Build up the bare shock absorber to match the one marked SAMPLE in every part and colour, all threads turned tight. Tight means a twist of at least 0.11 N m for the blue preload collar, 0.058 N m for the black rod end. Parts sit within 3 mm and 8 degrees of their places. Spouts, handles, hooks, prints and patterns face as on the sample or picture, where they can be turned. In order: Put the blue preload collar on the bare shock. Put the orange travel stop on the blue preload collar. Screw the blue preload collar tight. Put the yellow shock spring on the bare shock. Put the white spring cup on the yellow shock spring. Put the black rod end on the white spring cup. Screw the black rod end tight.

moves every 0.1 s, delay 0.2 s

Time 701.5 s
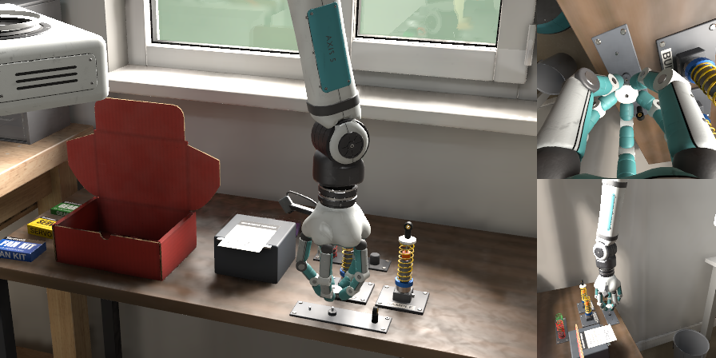C521 R528652527500600500600500498023t500480647i519494646m512516647r488516646l482494646e496494515

R499479500500482500500
R500479501500482500500
R501479501500482500500
R500480502500482500500t500506497r503495498l506503498
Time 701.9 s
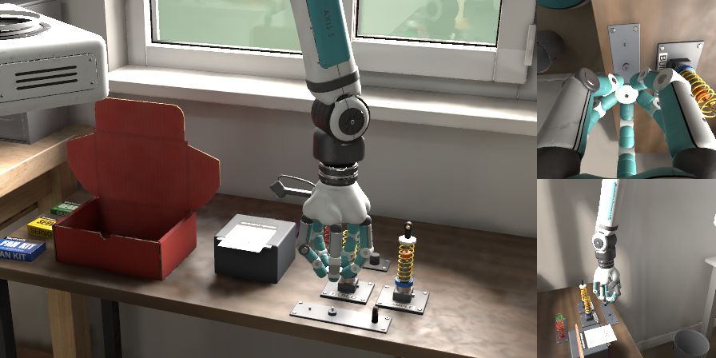C521 R528643527500600500597500526023t500480647i519494646m512516647r488516646l482494646e494486514

R501480503500482500500
R502480505500482500500
R502481507500482501500
R503482509500482501500
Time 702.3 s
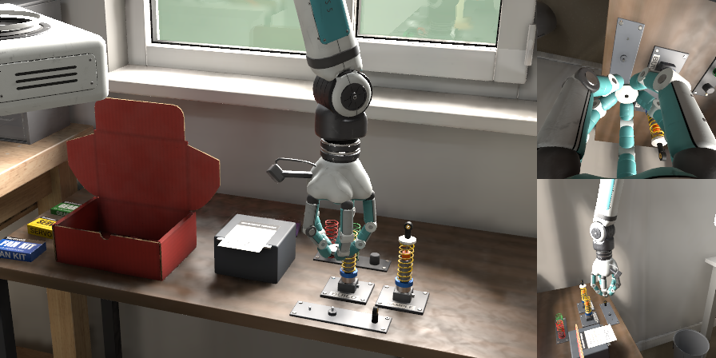C521 R528634528501600500586500552024t500481647i519494646m512516647r488517647l481494647e491478514

R505484511500482500500
R505488514500482500500r503493497l506502497
R506491516500482500500
R506494517500482500500
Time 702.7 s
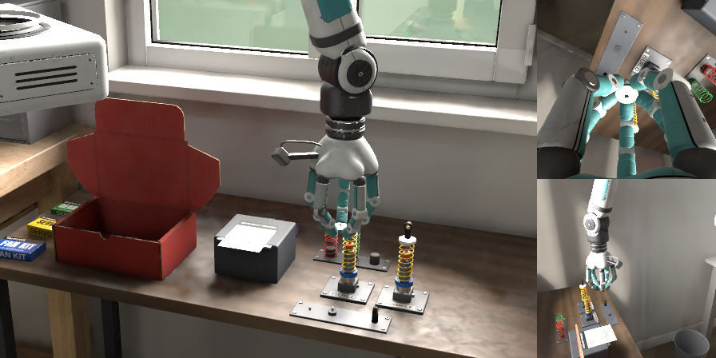C521 R530627533500600500568500573024t500481647i519494646m512516647r488517647l481494647e487474515

R507497518500482500500
R507499518501482500500
R507501517501482500500
R505504515500486500500
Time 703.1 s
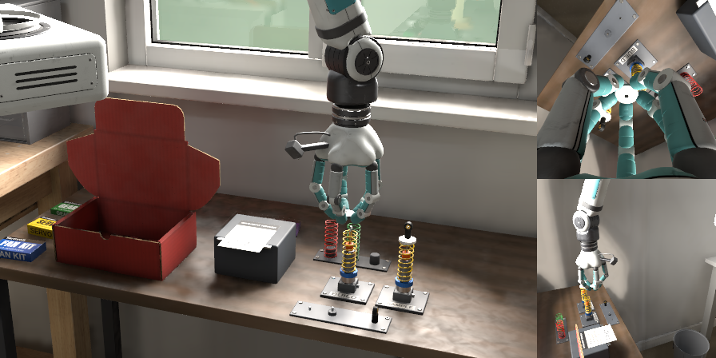C521 R533625541500600500545500589024t500481647i519494646m512516647r488516647l481494647e486474519

R504505511500491500500r504495497
R502503505500495500500
hold
hold
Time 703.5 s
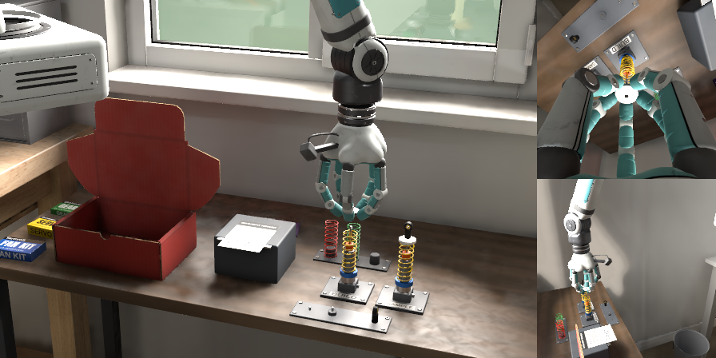C521 R536627547500600500528500596024t500481647i519494646m512516647r488516647l481494647e487478522

R499499499
R499500499
R500505499
R500510499
R500511499
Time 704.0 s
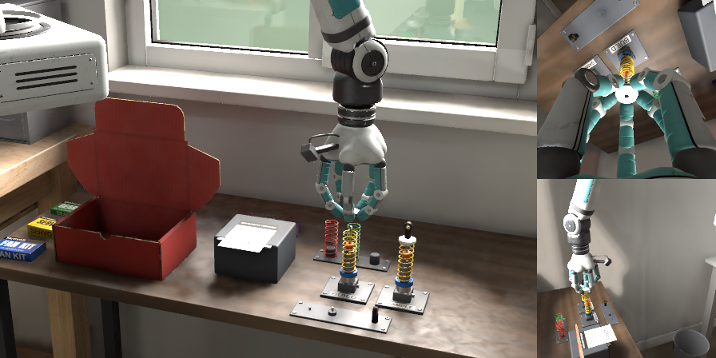C521 R536627547500600500527500596024t500481647i519494646m512516647r488516647l481494647e487478522

R499509499
R499508499t500505498i495502498
R499509499
R500509499
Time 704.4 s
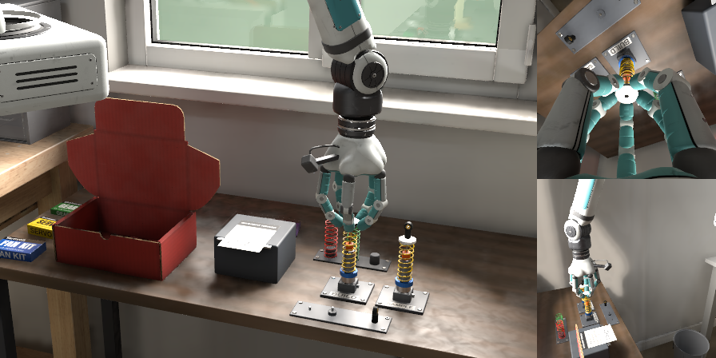C521 R536632547500600500527500596024t500481647i519494646m512516647r488516647l481494647e488482523

R500507499
R500504499
hold
R499499499
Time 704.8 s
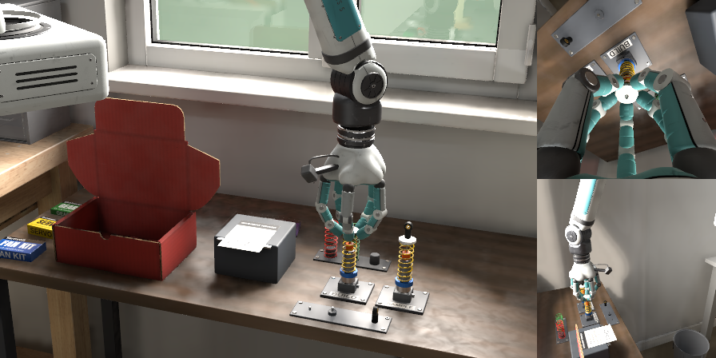C521 R536636547500600500527500596024t500481647i519494646m512516647r488516647l482494647e490485524

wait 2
Rt500504498i496501498m497496498r503496498l505502498
Rt500501499i499500499m499499499r501499499l502501499
Rt500499500i501500500m500501500r499500500l499500500
Rr499500500
Rt500499500i501500500m500501500r499501500l499500500
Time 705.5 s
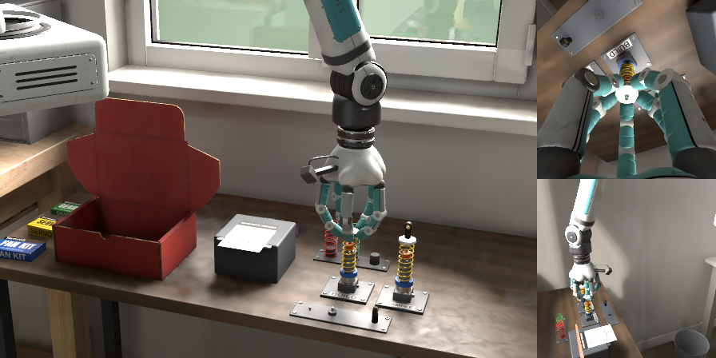C521 R536636547500600500527500596024t500480647i520494646m512516647r488517647l482494647e490485524

Rt500499500m501501500l499500500
Rt500497500i503499500m502502500r498503500l497499500
Rt500494500i505498500m503504500r497504500l494498500
R500495499500498500500t500495500i504498500l495498500
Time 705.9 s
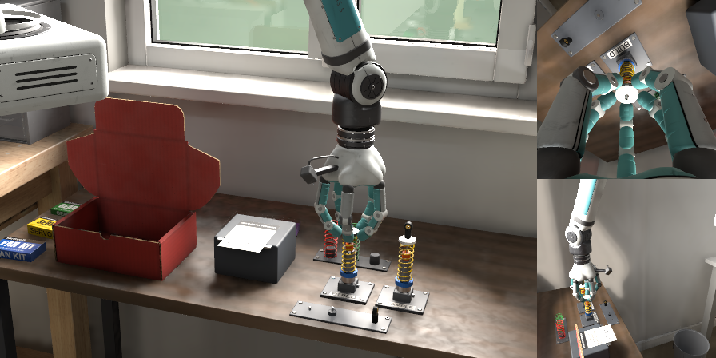C521 R536636547500600500527500596028t500479647i521494647m513518647r487518647l480494647e490485524

R500490499500495500500
R499488499500490500500
R499489499500486500500
R500490500501484500500
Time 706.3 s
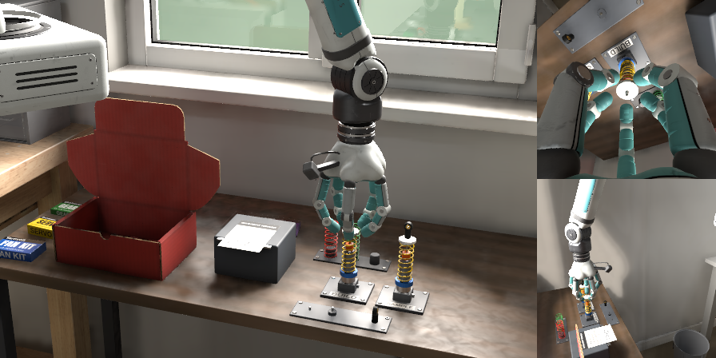C521 R536634547500600500522500598037t500473647i525492646m516521647r484521647l475492647e489484523

R500491499501486500500
R499494499500492500500
hold
R500499499500499500500
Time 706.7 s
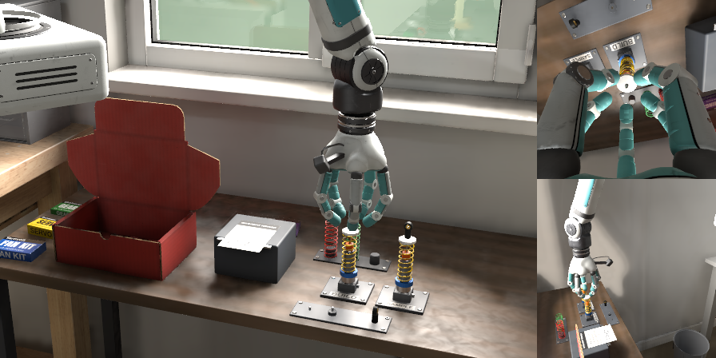C521 R536630547500600500501500600038t500473647i526492647m516521647r484522647l474492647e488481523

R500499499
hold
R499498499500499500500t500503500i498500500m498498500r502498500l503501500
R501496494500493500500t500506500i495501500m496495500r504495500l506502500
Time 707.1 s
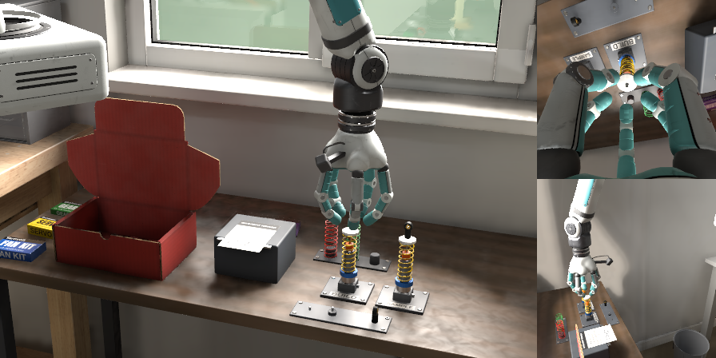C521 R536630547500600500499500600038t500473647i526492647m516521647r484522647l474492647e488480522

R503494489500487500500
R504494485500484500500t500506500i495502500m496495500r504495500l506502500
R504496483500482500500i495502500
R504498483500481500500t500504498i496502498m497495497r503495497l505502497
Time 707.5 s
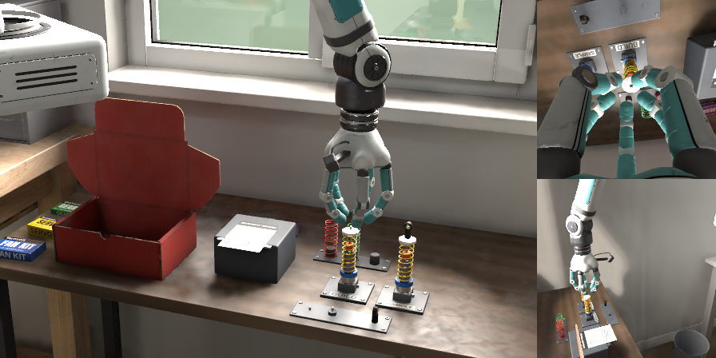C521 R537628543500600500483500599025t500479647i521493647m512517647r488517647l480493647e488478520

R505499483500482500500t500501499i498501499m499499499r501499499l501501499
R505499483500482499500i499500500
R505499483500482499500t500499501m501501501
R505500483500482500500
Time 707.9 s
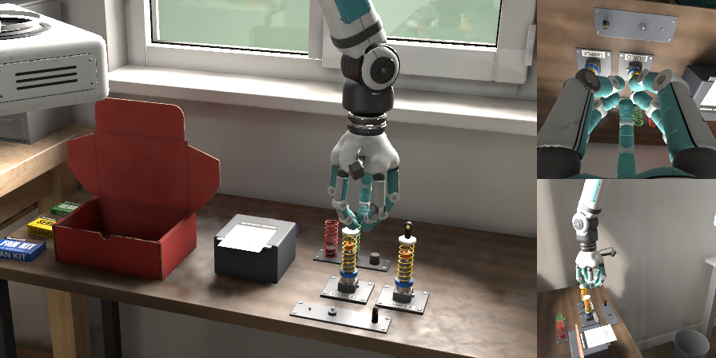C521 R539627537500600500459500591018t500483646i517495646m510514646r490514646l484495646e489478517

R505501483500482500500
R504503484500482500500
R504505485500482500500
R504507485500482500500
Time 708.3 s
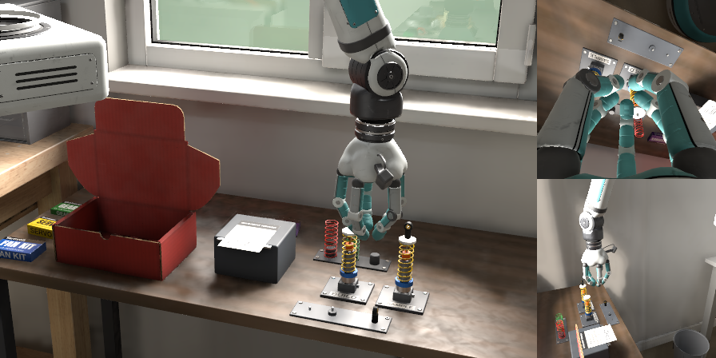C521 R541628530500600500436500577020t500482647i517494646m511514646r490514646l483495646e491478513

R504509486500482500500
R502512488500482500500
R502513491500481500500
R501514494500481500500
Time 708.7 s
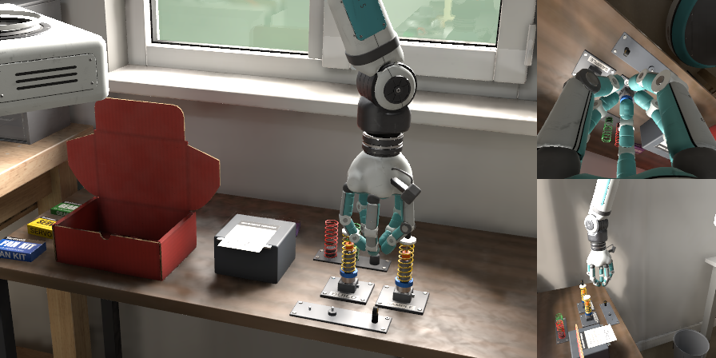C521 R543632524500600500417500556020t500482647i517494646m511514646r490515646l483495646e493481509

R501515495500482499500
R500516496500482499500
R500516497500483500500
R499515499500487500500
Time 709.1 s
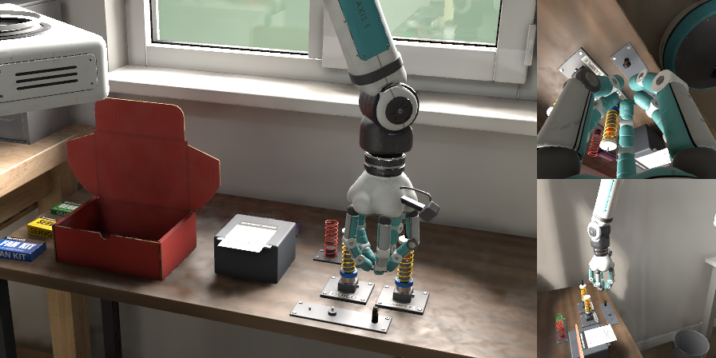C521 R544639521500600500405500531020t500482647i517494646m511514646r490515646l483495646e496486508

R499513500500492500500
R499508500
R499502499500499499500
hold
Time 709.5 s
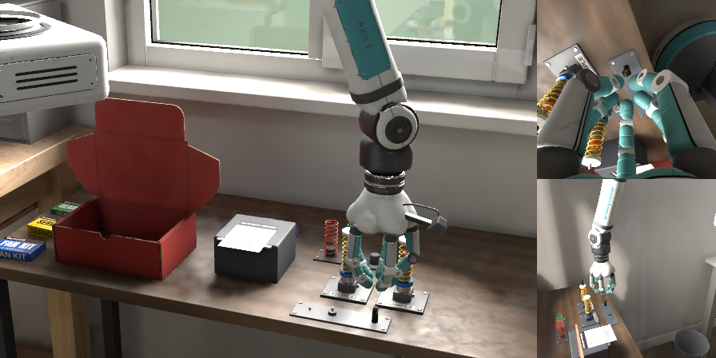C521 R544645521500600500401500514020t500482647i517494646m511514646r490515646l483495646e498492508

hold
R499506500
R500514500
R499521499
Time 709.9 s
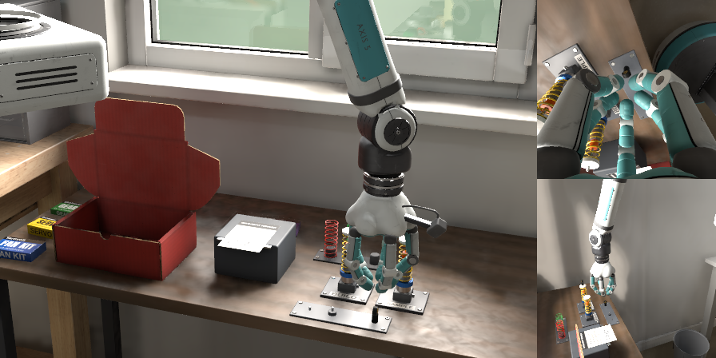C521 R544646521501600500401501513020t500482647i517494646m511514646r490515646l483495646e498492508

R500524499
R499522499
R499517500
R500512500
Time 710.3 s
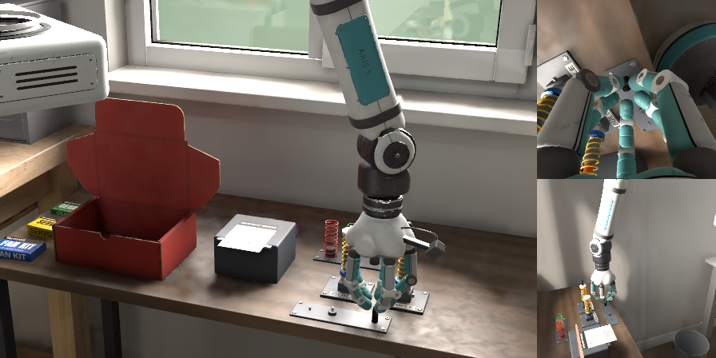C521 R544655521500600500401500513020t500482647i517494646m511514646r490515646l483495646e500500509

R499508500500500500500
hold
R499500499
hold
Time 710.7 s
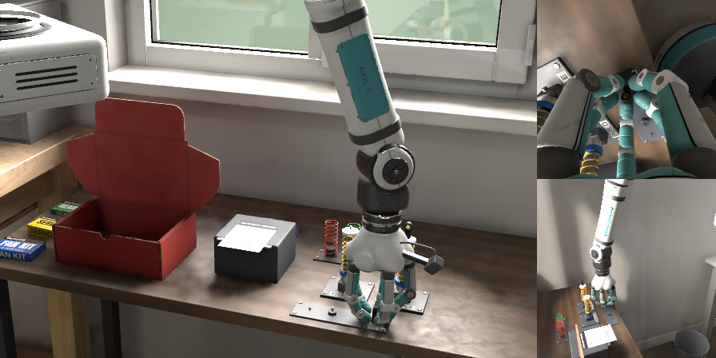C521 R544661521500600500401500513020t500482647i517494646m511514646r490515646l483495646e501506509

hold
Rt500502500i499500500m499499500r500499500l501500500
Rt500505500i496501500m497496500r502497500l504501500
Rt500505500
Rt500505500i496502500m497496500r502497500l504501500
Rt500505500i495502500m497496500r503496500l504501500
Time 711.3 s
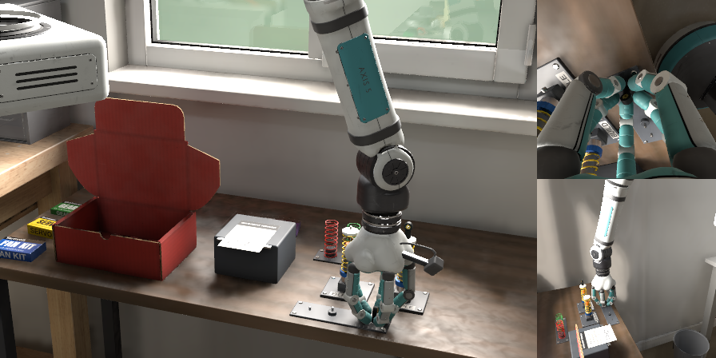C521 R544661521500600500401500513015t500485647i515495647m509513647r491513646l485495646e501506509

Rt500505500m497496500l504501500
Rt500506500i495502500m497495500r503496500l505501500
Rt500501499i494502499m500499499r500499500l505502500
Ri492502501l501500499
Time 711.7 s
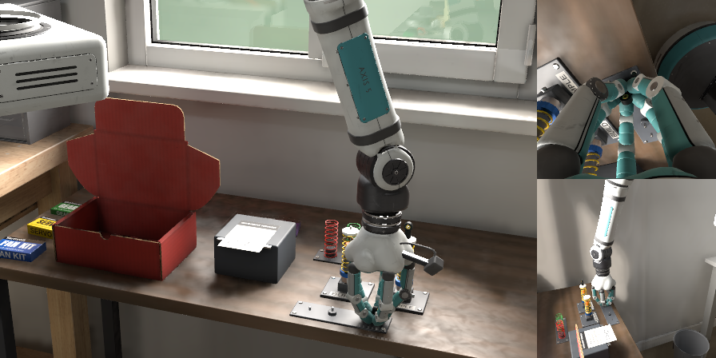C521 R544660521500600500401500513007t500489648i512496647m507510648r493510647l488496647e501506509

Rt500506497i495501497m495493496r504495497l505502497
Rt500510496i491503493m492489494r507491494l510503494
Rt500512494i487505488m490486491r509488491l514505491
hold
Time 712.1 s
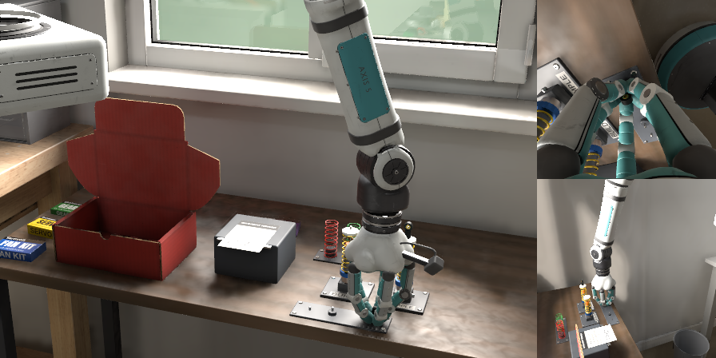C521 R544660521500600500401500513006t500490647i510497649m506509648r493510647l489496647e501506509

Ri487504492
Rr508489492
hold
hold
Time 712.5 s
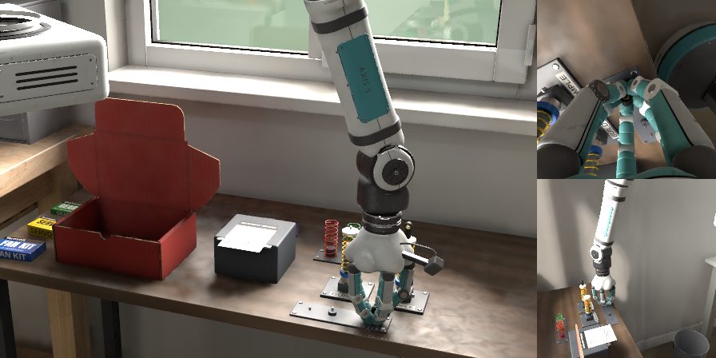C521 R544661521500600500401500513005t500491647i509497647m507509648r493509647l490497646e501506509

R499492500
R499483500500499500500m489487490l512505493
R499471500500497500500
R500461500500494500500
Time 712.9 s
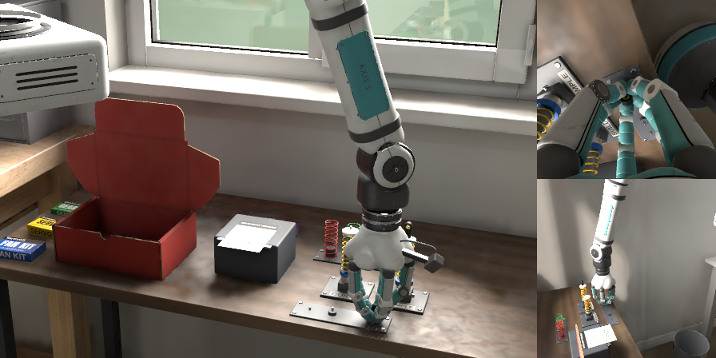C521 R544657521500600500401500513005t500491647i509497647m507509648r493509647l490497646e500503509

R499453501500492500500
R498449503500491500500
R496450509500491500500
R494456517500491501500
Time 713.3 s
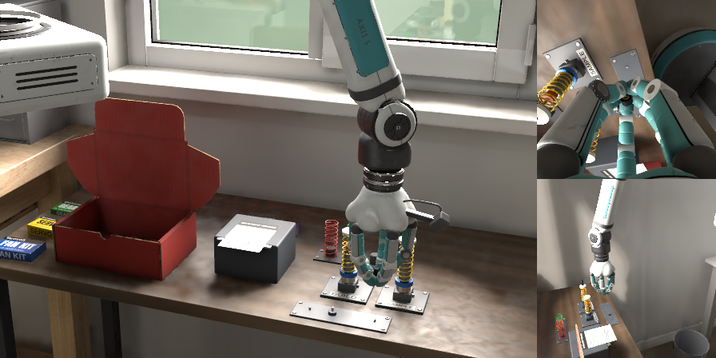C521 R544641522501600500400501504005t500491647i509497647m506509648r493509647l490497647e498491509

R491469526500491501500
R488481534500492501500
R486492539500492500500
R487498540500493500500
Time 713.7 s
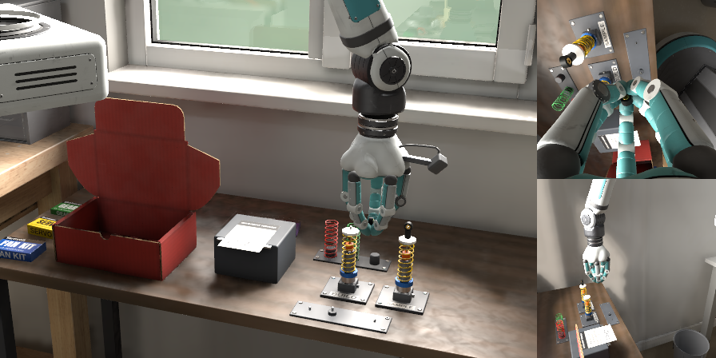C521 R541625531500600500401500490005t500491647i509497647m506509648r493509647l490497647e490476511

R489502531500495500500t500510495i488505492m488487490
R493502519501497500500
R497501509
hold
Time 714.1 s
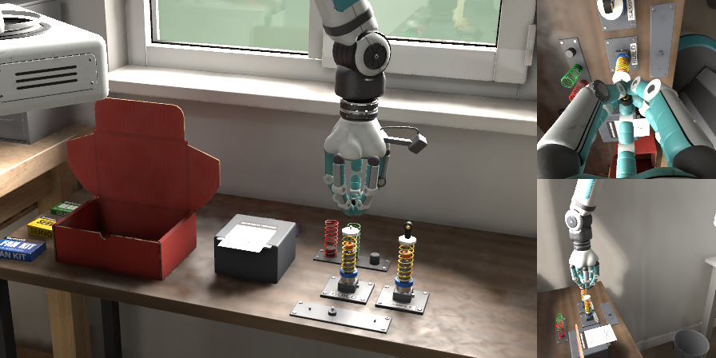C521 R536624546500600499402500481005t500491648i509497647m506509648r493509647l490497647e486476521

hold
R499499499500500500500
R499499499
Ri488504492m488486489l512506492
R500499499500503500500
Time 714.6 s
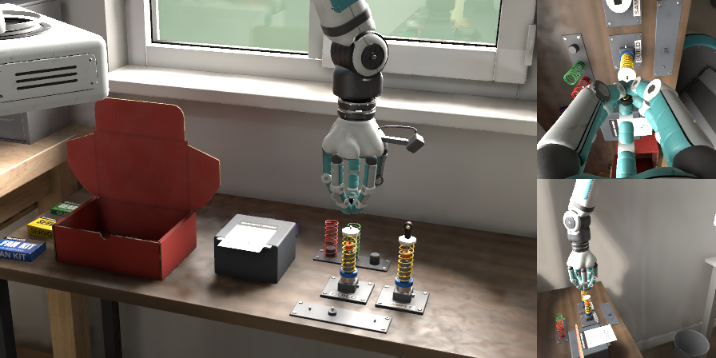C521 R536625547500600500402500480005t500491648i509498647m506509648r493509647l490497647e486476522

R500499499500520500500
R500499499500539500500
R499499499500548500500
R499499499500549500500
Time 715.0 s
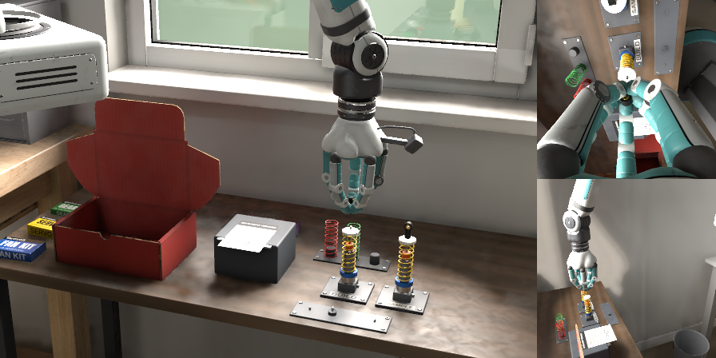C521 R536624547500600500400500493005t500491648i509498647m506509648r493509647l490497647e486476522

R499499499500549500500
R500499499500549500500
R500500499500549500500
R500500499500549500500
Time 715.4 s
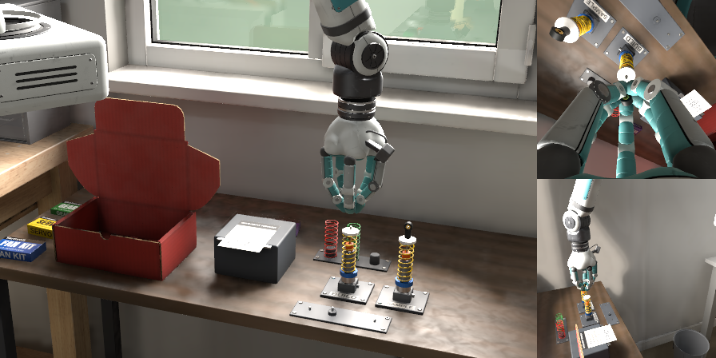C521 R536624547500600500421500561005t500491648i509498647m506509648r493509647l490497647e486476522

R499499499500549500500
R499499499500549500500i489503493m487485488
R499499499500549499500
R500499499500549499500
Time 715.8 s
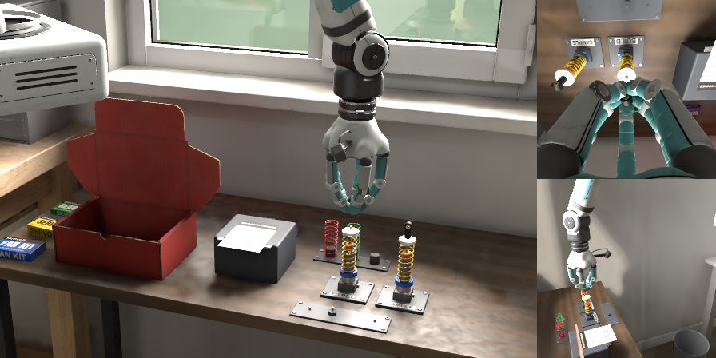C521 R536625547500600500483500599005t500491648i509498647m506509648r493509647l490497647e486476522

R500499499500549500500
R500499499501549500500
R499499499501549500500
R499499499500546500500
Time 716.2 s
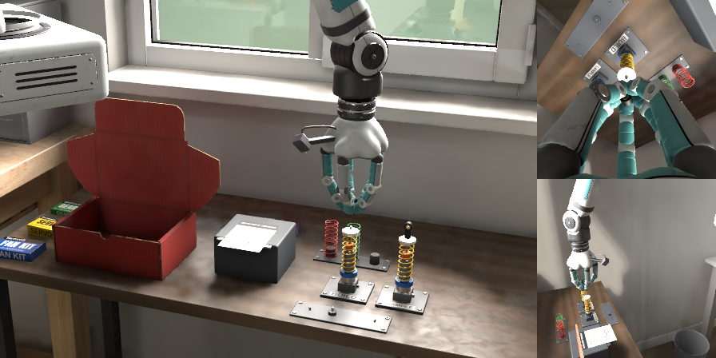C521 R536624547500600500554500584005t500491648i509497647m506509648r493509647l490497647e486476522

R500499499500529500500
hold
Rt499510494
R499499499500500500500t499510494
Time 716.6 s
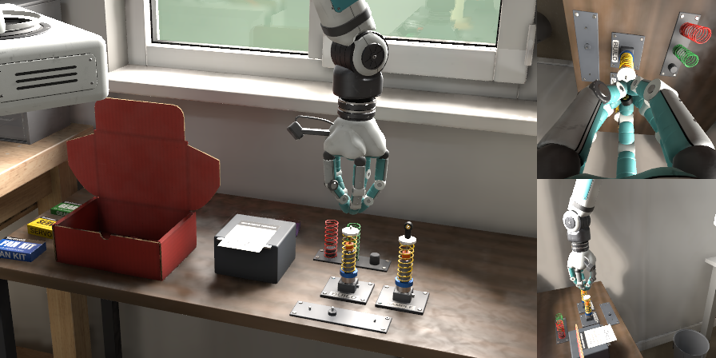C521 R536624547500600500593500537005t500491648i509497647m506509648r493509647l490497647e486476522

Rt499510495r509490493
hold
R499500499
R499504499
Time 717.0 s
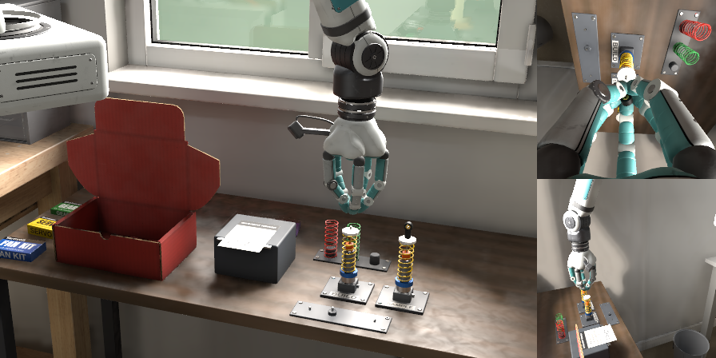C521 R536624547500600500593500536005t500491648i509497647m506509648r493510647l490497647e486476522

R499509499500499500500
R499511499
R499511499
R499508499
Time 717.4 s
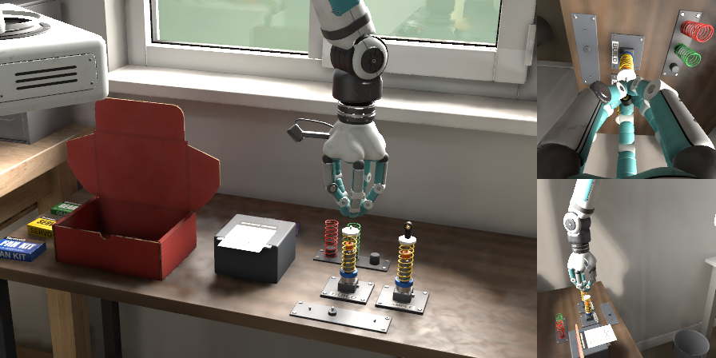C521 R536627547500600500593500536005t500492648i509497647m506509648r493510647l490497647e487478522

R499505499t499510494i490504494r509489492
R500503500
R500503500
R500502499
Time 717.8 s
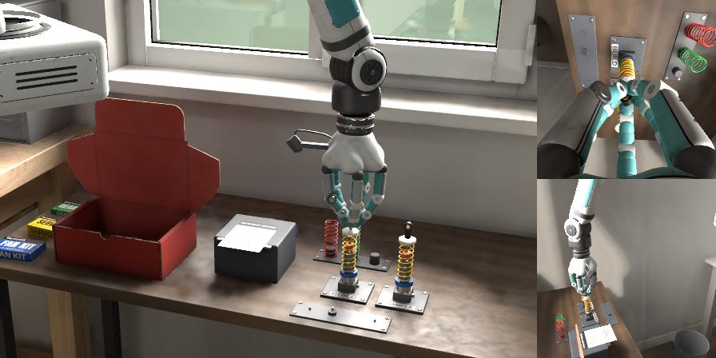C521 R535631547500600500593500537005t500492648i509497647m506509648r493510647l490497647e488481523

hold
hold
R500500499500522500500t499511494i489504493m487484487r510488491l513506492
R500500499500543500500t499511494m486484486
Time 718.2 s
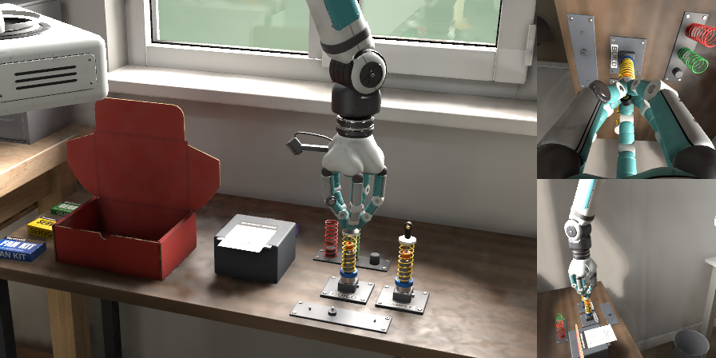C521 R535631547500600500593500537004t500491648i509498647m506509648r493509647l490497647e488482523

R500501499500551500500t499511494l514506491
R500500499500552500500t499511494
R499500499500552500500t499511493l513506491
R499500499500552499500t499511493
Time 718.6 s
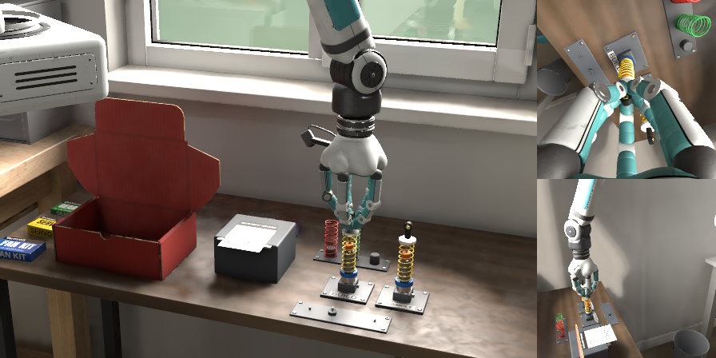C521 R536632547500600500597500477004t500491648i509497647m506508647r493509647l490497647e488482523

R499500498500551499500t499511493i489503493
R499500498501551500500t499511494l513506492
R499500498501552500500
R499500499500552500500
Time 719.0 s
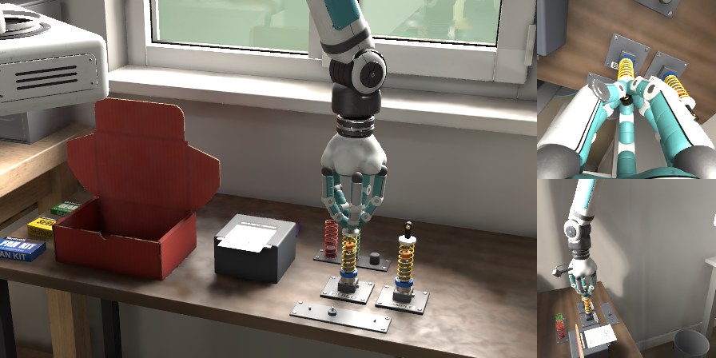C521 R536632547500600500553500415004t500491647i509497647m506508647r493509647l490497647e488482523

R498500499500551500500
R498500499500551500500
R498500499500552500500
R498500499500552500500
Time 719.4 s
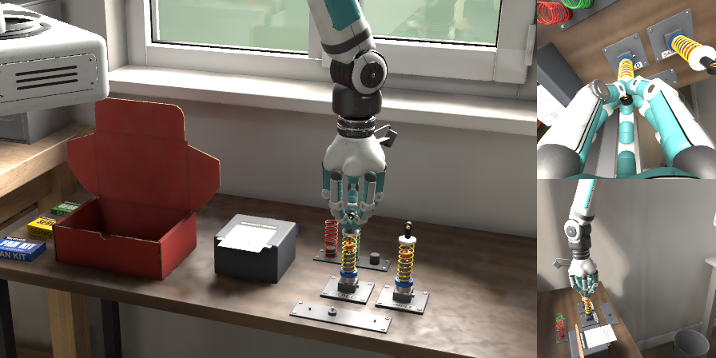C521 R536632547500600500478500402004t500491648i509497647m506508647r494509647l490497647e488482523

R498500499500543500500
R498500499500523500500t499511494l514505492
hold
hold
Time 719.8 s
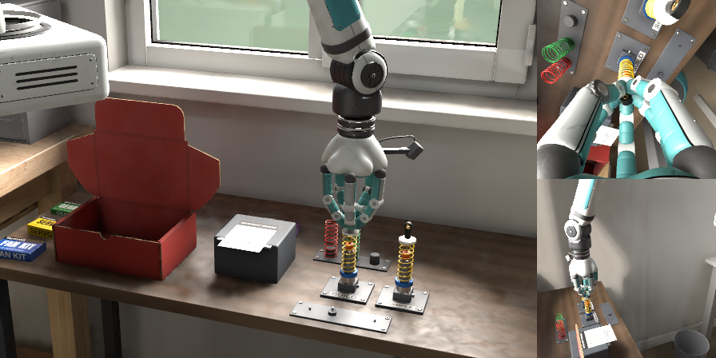C521 R536632547500600500422500438004t500491648i510497647m506508647r494509647l490497647e488482523

R499499499500500500500
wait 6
Ri489504493l513506492
Ri490504493m485485486l512507492
Rt500506497i495503497m491491494r505493496l506504496
R498500499500499500500t500500499i501501500m498499500r500499500l499501500
Rt500499500i502501500m499500500r499500500l498500500
R498500499500499501500t500499500i502501500m499500499r499501500l498500500
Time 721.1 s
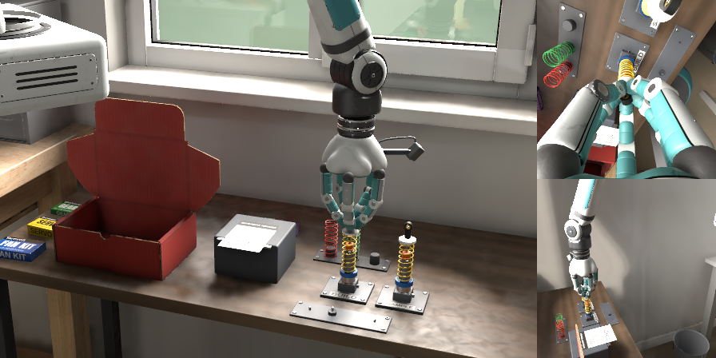C521 R536632547500600500420500439004t500491648i510497647m506508648r494509647l490496647e488482523

Rt500499500i502500500m499501499l498500500
R499500500500499500500t500499499m499501499r499502500
Rt500496499i504499500m501504499r498504500l496499500
R500500499500499500500t500493498i506499499m503505499r497505499l495499499
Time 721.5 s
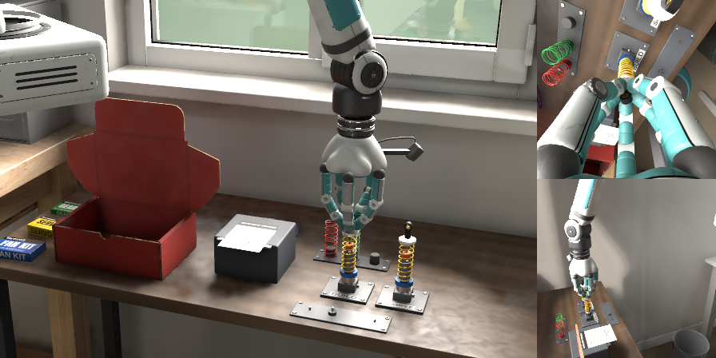C521 R536632547500600500421500438008t500488648i513497647m507509648r492510647l487496647e488482523

R500499499500489500500t500495499i504499499m502503499l496499499
R500499499500469500500t500498500i502499500m502502500r499501500l498500500
R499499499501454500500t500501500i500499500
R499499499501449500500
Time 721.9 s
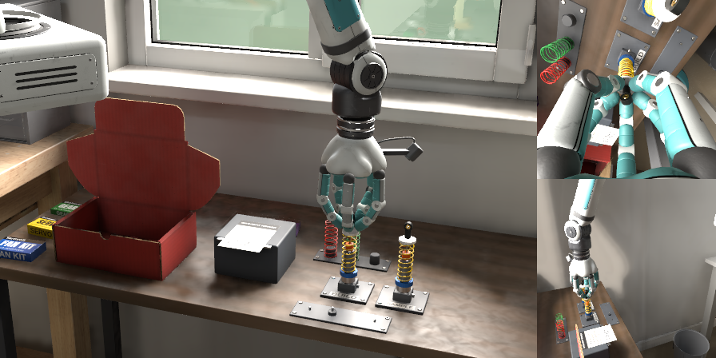C521 R536632547500600500426500433018t500482647i517496647m509513647r490514646l483495646e488482523

R500499499500448500500i499499500m501500500l501500500
R500499499500448500500i499500500
R499499500500448500500i499500500
R499499499500448500500
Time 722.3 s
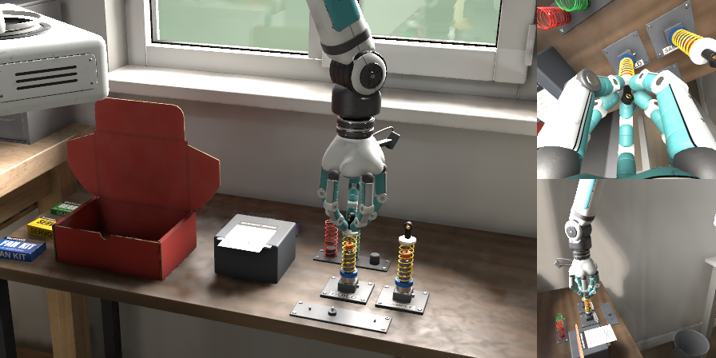C521 R536632547500600500490500400018t500483647i517495647m510514647r490514647l483495647e488482523

R500499499500448500500
R500499499500449500500
R500499499500449500500
R499499499500448500500
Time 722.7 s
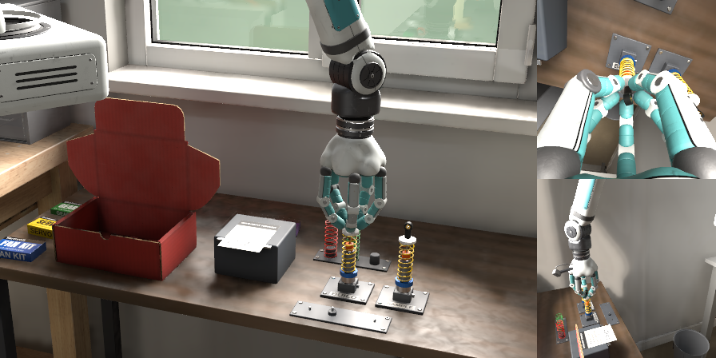C521 R535632547500600500564500423018t500483647i517495647m510514647r490514647l483495647e488482523

R499499499500448500500
R499499499500448501500
R500499499500448501500
R500499499500448500500
